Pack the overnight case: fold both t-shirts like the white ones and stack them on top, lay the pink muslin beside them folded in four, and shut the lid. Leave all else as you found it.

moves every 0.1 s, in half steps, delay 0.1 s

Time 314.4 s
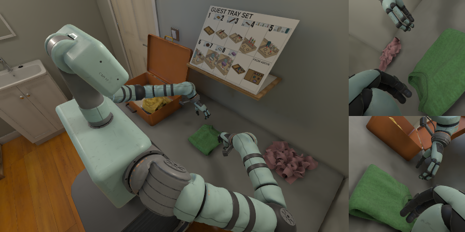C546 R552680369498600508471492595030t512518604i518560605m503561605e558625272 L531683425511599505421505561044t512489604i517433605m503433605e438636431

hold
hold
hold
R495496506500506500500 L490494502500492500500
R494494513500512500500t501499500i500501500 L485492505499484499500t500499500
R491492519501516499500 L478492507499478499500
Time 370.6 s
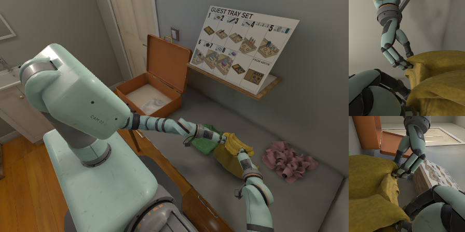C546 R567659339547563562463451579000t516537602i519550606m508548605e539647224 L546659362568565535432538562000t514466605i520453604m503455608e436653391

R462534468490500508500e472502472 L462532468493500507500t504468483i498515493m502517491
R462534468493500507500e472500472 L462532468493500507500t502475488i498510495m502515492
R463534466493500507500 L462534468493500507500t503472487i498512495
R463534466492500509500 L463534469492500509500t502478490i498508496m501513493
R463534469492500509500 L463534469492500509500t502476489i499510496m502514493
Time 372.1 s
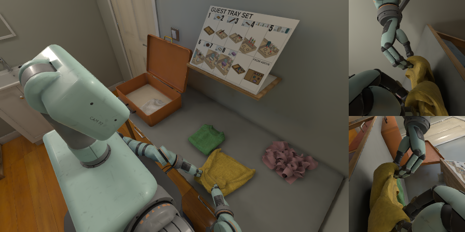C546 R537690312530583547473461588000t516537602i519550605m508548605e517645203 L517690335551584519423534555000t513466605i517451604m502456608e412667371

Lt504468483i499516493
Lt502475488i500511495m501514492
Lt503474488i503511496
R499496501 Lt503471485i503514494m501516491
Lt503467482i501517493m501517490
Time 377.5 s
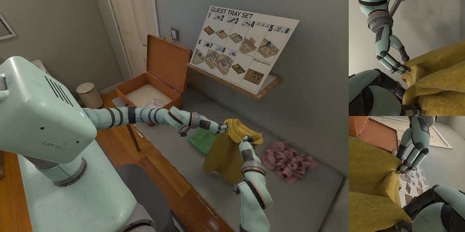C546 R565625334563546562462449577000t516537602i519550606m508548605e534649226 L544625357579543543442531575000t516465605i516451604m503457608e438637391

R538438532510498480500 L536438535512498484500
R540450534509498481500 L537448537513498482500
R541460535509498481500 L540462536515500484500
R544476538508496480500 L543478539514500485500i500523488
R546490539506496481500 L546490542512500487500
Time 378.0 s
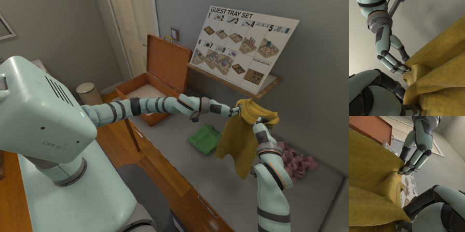C546 R578609345569527567450450571000t516537602i519550606m508548605e547637235 L557609367584524548446528580000t516465605i516451604m503457608e445626393

R549498542503498481500 L549498542511500488500
R552502544502498480500 L552504544509500490500
R554508547501498482500 L556508548509500490500
R557510547499498483500 L556512548509500490500
R550510535499500486500 L543512539508500491500
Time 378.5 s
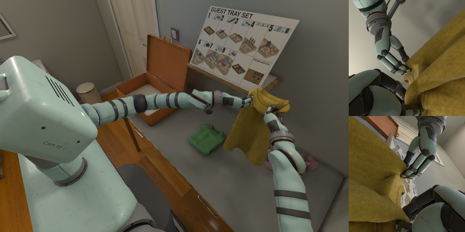C546 R591609356570514570441457568000t516537602i518550606m508548605e555624240 L571609378586511550449527582000t516465605i517451604m503457608e451622391

R535508521500500489500 L527510527505500494500
R515502508 L511504515
L499500504
R496496499
hold
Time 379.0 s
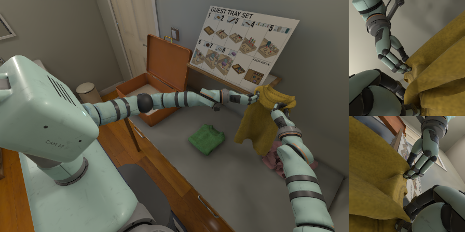C546 R599611362571509570437462568000t516538602i518550606m508548605e560610246 L579611385587505550451525583000t516465605i517451604m503457608e456619388

Ri497473485
hold
hold
hold
hold
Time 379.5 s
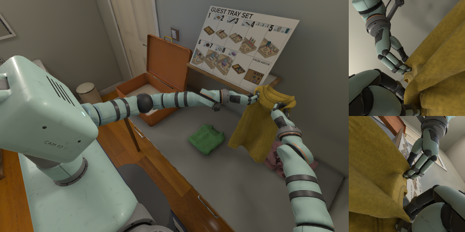C546 R600611362571509570437462568000t516538602i519550606m508548605e560610246 L579611385586506550450525583000t516465605i517451604m503457608e456619388

hold
hold
hold
hold
hold
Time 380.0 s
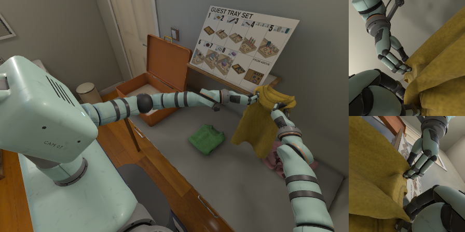C546 R599611362571509570437462568000t516538602i519550606m508548605e560610246 L579611385586506550450525583000t516465605i517451604m503457608e456619388

hold
hold
hold
hold
hold
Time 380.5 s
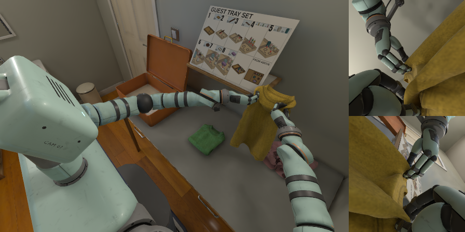C546 R599611362571509570437462568000t516537602i519550606m508548605e560610246 L579611385586506550450525583000t516465605i517451604m503457608e456619388

hold
hold
hold
hold
hold
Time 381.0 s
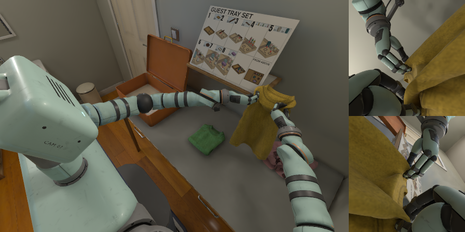C546 R599611362571509570437462568000t516537602i519550606m508548605e560610246 L579611385586506550450525583000t516465605i517451604m503457608e456619388

hold
hold
hold
hold
hold
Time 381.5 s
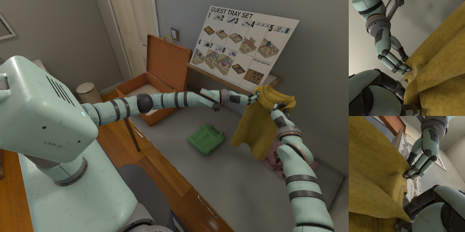C546 R599611362571509570437462568000t516538602i519550606m508548605e560610246 L579611385586506550450525583000t516465605i517451604m503457608e456619388

hold
hold
hold
hold
hold
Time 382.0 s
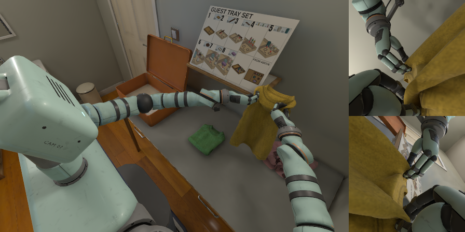C546 R599611362571509570437462568000t516538602i519550606m508548605e560610246 L579611385586506550450525583000t516465605i517451604m503457608e456619388

hold
hold
hold
hold
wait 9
R489510498500500497500 L489510500
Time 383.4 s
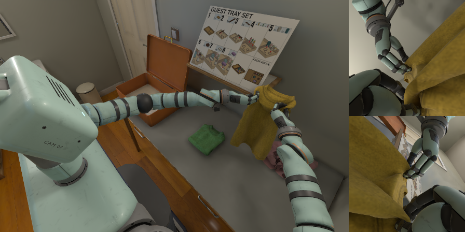C546 R599611362571509570437462568000t516538602i519550606m508548605e560610246 L579611385586506550450525583000t516465605i517451604m503457608e456619388

R480524495e494524497 L480526498501498496500
R473538494500500494500e490538493 L473540494
R468548490500500492500e484548491 L470548491504500496500t502463477i499521490m502518489
R467550483501500493500e482548487 L470550486504500496500t503461474i499523488m502519488
R469548477e482542481 L469550480
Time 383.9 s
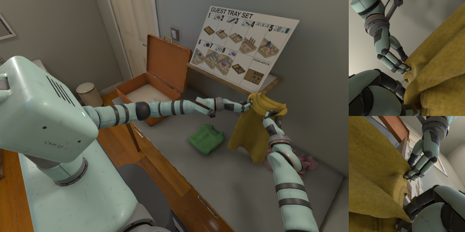C546 R594621360571506570435465568000t516537602i519550606m508548605e557619244 L573621383586502551451525583000t516465605i518451605m503457608e452629386

R469550474503500497500e481540480 L469550474503500497500t502463477i499521489m502518489
R468548473e479538478 L468546473t503460474i499523488m502519488
R465548473e479536475 L466546475
R465546473501500499500e479534475 L466546472500500497500
R466546472503500497500e479530475 L466544472501500496500
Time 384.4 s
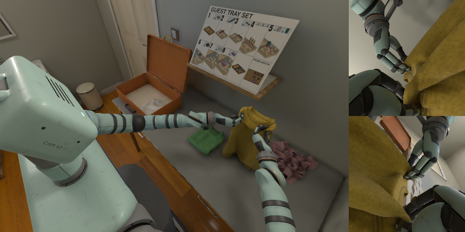C546 R585637353571503570435465568000t516538602i519550606m508548605e550632236 L564637375586500551451525584000t517464605i517451604m503458607e442647378

R465544470e478526474 L465542473
R465542470e478524474 L463542472
R463540469e478522474 L463542469
R462540468e476522473 L462540468
R462538468e476520473 L462538468
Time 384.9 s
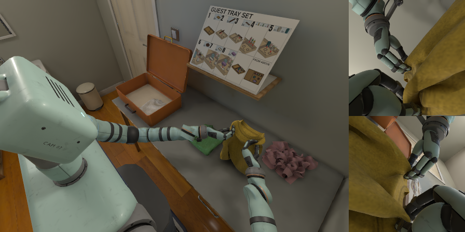C546 R577648345571502570435465567000t516538602i519550606m508548605e545638229 L556648368586498551451525584000t518464605i517451605m503459607e435656371

R462538468e475518474 L462538468
R460538469e475516474 L462538468
R460538469e476514476 L460538469
R462538468e476514476 L460538469t500467480i500519491m502515491
R463538469e476512476 L463538469t499473486i500515494m502512493
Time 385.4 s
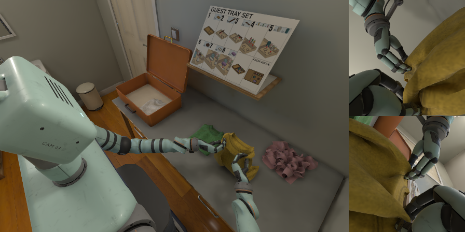C546 R567659336571502570435465567000t516538602i519550606m508548605e537643221 L546659359586498551451525584000t518464605i517451605m503459607e425664361

R463538469e476510478 L463538469t498480491i501510496m501510494
R462538468e476510478 L462538468
R460538466e476510478 L460538466
R462538468e476510478 L460538466i499511496
R462536468e477508481 L462538468
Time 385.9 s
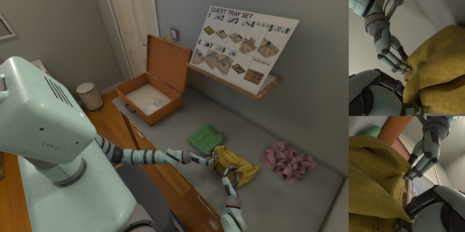C546 R556672326571502570435465567000t516538602i519550606m508548605e529647214 L535672349586498551451525584000t520464605i519450605m507458607e413670349

R462534468e477506481 L462536468
R460534466e477506481 L460536466
R459536465e475508483 L460536466
R459534465e474508481 L459532468
R459532465e475506483 L457532466
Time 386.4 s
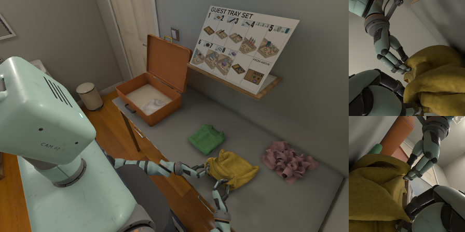C546 R546681318571502570435465567000t516538602i519550606m508548605e524648209 L526682340586498551451525584000t520464605i518450605m507458607e406672340

R462530468e477504484 L460532466
R469522474e481504488 L468524473
R477516481e485502492 L477514481
R488506492e493502496 L488506492
Re499500499 L496500499
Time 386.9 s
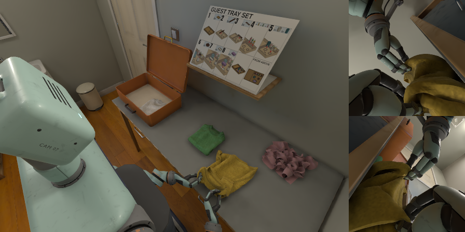C546 R538689310571502570434465567000t516538602i519550606m508548605e517650205 L518689333586498551451525584000t520464605i518450605m507458607e399672332

R499498501
hold
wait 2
R499496501 L497496503
R497496503
L497498503
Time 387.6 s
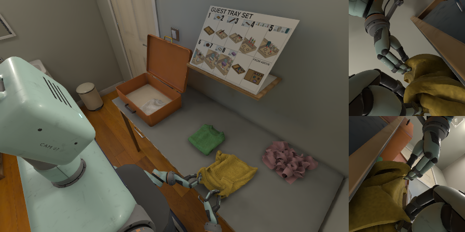C546 R538689310571502570434465567000t516538602i519550606m508548605e517650206 L518689333586498551451525584000t520464605i518450605m507458607e398672332

hold
hold
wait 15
R500498500t501524486i497477489m496489494 Lt495483492i499510496m497509494
R500502500t501522489i498479490m496490495 L496500502t494492496i499507498m497505496
R499504499t500515493i498483493m498492496 L496504502t493504499i500502500m498494498
